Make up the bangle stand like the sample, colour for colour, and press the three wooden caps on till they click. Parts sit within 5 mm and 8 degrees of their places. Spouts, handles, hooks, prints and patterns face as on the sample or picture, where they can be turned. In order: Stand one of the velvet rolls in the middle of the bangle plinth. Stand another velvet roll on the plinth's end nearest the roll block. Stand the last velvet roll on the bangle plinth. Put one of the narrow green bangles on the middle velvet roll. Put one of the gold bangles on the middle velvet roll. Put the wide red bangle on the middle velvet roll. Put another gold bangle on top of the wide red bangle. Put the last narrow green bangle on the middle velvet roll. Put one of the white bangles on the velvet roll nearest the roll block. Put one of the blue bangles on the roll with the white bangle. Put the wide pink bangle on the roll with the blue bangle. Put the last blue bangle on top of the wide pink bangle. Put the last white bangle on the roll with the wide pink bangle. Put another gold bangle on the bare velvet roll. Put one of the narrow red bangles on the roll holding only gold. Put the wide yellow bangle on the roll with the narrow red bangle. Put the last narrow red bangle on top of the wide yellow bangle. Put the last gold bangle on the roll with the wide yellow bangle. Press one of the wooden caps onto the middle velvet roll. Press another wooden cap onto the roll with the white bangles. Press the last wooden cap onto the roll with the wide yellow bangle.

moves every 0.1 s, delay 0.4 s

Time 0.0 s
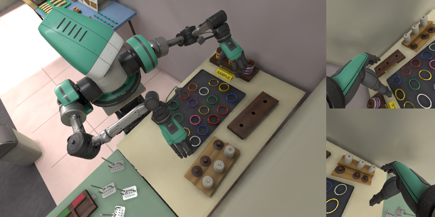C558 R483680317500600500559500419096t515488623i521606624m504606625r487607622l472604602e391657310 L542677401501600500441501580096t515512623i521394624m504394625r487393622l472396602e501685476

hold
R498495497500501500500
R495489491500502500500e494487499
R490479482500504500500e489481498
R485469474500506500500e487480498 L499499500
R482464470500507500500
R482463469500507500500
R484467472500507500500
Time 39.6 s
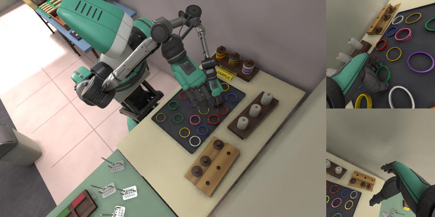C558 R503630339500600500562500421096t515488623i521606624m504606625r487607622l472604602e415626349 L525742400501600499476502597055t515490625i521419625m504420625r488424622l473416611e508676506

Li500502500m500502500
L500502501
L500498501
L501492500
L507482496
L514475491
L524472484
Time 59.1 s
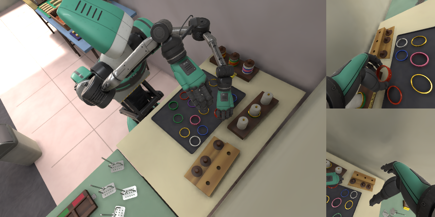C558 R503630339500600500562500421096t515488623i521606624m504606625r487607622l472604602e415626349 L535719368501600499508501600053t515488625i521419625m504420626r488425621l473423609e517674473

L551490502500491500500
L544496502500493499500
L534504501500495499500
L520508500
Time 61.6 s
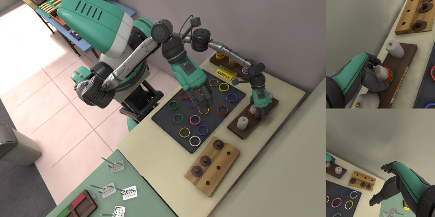C558 R503630339500600500562500421096t515488623i521606624m504606625r487607622l472604602e415626349 L574729370506600500485500599053t515488624i521420625m504420626r487426621l473424609e515678456

Lt500497500i500502500m500502500
L500499500t501500500i500499500m500500501
Lt500501500m500499500r500499500l500499500
Lt500502500i500498500m500498500r500498500l500498500
Lt500502500i500498500m500497499r500497500l500497500
Lt500503500i500497500m500497500r500496500l500496500
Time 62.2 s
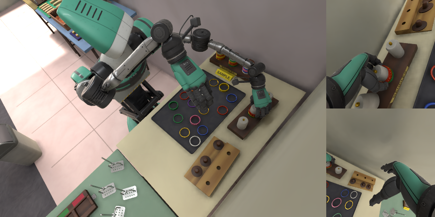C558 R503630339500600500562500421096t515488623i521606624m504606625r487607622l472604602e415626349 L575729370506600500485500599055t515490624i521419625m504420626r487426621l473424609e515678456

L499493500t500506500i500493500m500492500r500488500l500488500
L499483500t500505500r500488500l500488499e502490502
L496470501e504484507
L490459502t501501500r500496500
L477462506
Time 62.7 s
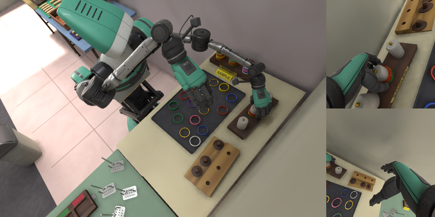C558 R503630339500600500562500421096t515488623i521606624m504606625r487607622l472604602e415626349 L575728370506600501485500599062t514493624i521416625m504415626r487420621l472417610e515678456

L461477511500500501500
L448495514t500499500
L444507515500500502500
L444513514e498500537
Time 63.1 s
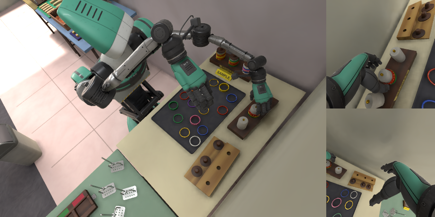C558 R503630339500600500562500421096t515488623i521606624m504606625r487607622l472604602e415626349 L570714371506600500485501599070t515496624i521411625m504411626r487411621l473411609e517672463

L444515514500500502500
L444516514
L445518514501500502500
L447520513
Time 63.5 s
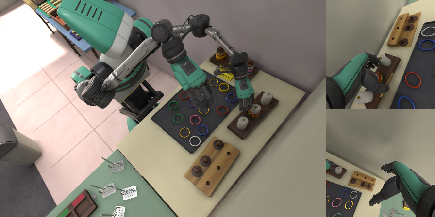C558 R503630339500600500562500421096t515488623i521606624m504606625r487607622l472604602e415626349 L545716377505600500485501599069t515495624i521411625m504411626r487411621l473411609e517672480

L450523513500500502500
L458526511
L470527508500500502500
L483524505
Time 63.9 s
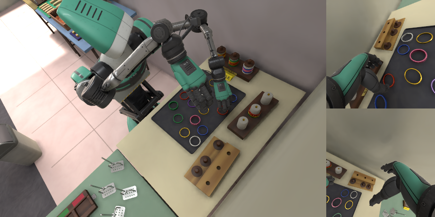C558 R503630339500600500562500421096t515488623i521606624m504606625r487607622l472604602e415626349 L522724382504600500485501599069t515495624i521411625m504411626r487411621l473411609e515673490

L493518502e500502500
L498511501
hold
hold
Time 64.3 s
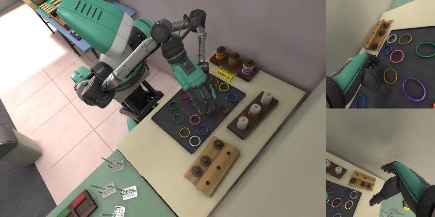C558 R503630339500600500562500421096t515488623i521606624m504606625r487607622l472604602e415626349 L512733384502600499484501599069t515495624i521411625m504411626r487411621l473411609e513676494

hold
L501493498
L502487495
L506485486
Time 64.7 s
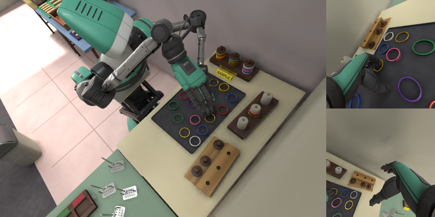C558 R503630339500600500562500421096t515488623i521606624m504606625r487607622l472604602e415626349 L511736385502600500485501599069t515495624i521411625m504411626r487411621l473411609e514676494

L509490479
L508502481
L506512488
L503513496
